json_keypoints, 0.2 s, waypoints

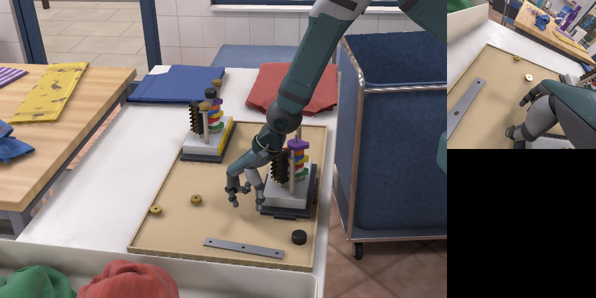R 435 -344 44, 6 26 -96, 44 -87 -21, 32, tips 15 14 125, 15 79 125, 6 44 74. Base. Camera 932 547 805, -38 -77 -52, -88 48 -5
{"arm": {"points": [428.2, -375.0, 159.3, 423.7, -321.0, 49.1, 446.5, -366.1, 38.2], "thumb": [15.1, 14.4, 124.8], "index": [14.9, 78.5, 125.4], "middle": [6.2, 43.7, 73.8]}, "base": [0.0, 0.0, 0.000]}

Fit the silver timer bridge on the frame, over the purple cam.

{"arm": {"points": [444.2, -348.2, 165.2, 426.8, -308.4, 50.4, 458.6, -348.5, 43.3], "thumb": [15.0, 14.5, 124.8], "index": [14.8, 78.9, 125.6], "middle": [6.3, 43.7, 73.9]}, "base": [0.1, 0.0, 0.000]}
